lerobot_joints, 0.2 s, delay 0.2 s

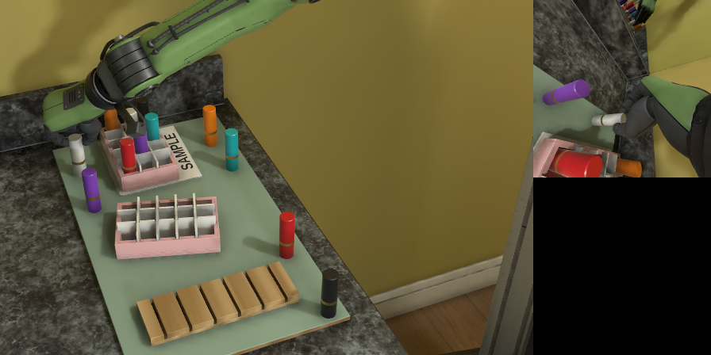R joints 14 47 29 -31 32, 314 -750 78, -35 -35 -87, 66 -75 4, 8, tips 15 30 124, 15 62 125, 7 44 71, -10 40 63. Torso joints 858. Base. Camera 1030 86 814, -66 -43 -61, -55 84 0
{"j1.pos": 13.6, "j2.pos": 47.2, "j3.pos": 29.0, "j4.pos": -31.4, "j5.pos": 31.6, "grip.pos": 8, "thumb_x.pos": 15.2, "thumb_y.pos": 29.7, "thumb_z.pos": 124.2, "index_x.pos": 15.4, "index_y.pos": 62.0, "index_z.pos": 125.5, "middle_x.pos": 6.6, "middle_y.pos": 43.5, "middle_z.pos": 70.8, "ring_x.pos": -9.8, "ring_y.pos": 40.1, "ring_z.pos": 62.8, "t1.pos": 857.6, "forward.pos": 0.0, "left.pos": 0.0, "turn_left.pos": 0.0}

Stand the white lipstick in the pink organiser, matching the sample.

{"j1.pos": 12.4, "j2.pos": 47.9, "j3.pos": 32.8, "j4.pos": -36.5, "j5.pos": 34.3, "grip.pos": 0, "thumb_x.pos": 16.0, "thumb_y.pos": 37.0, "thumb_z.pos": 122.5, "index_x.pos": 16.3, "index_y.pos": 55.0, "index_z.pos": 123.6, "middle_x.pos": 6.7, "middle_y.pos": 43.6, "middle_z.pos": 66.6, "ring_x.pos": -9.8, "ring_y.pos": 41.2, "ring_z.pos": 59.6, "t1.pos": 857.6, "forward.pos": 0.0, "left.pos": 0.0, "turn_left.pos": 0.0}
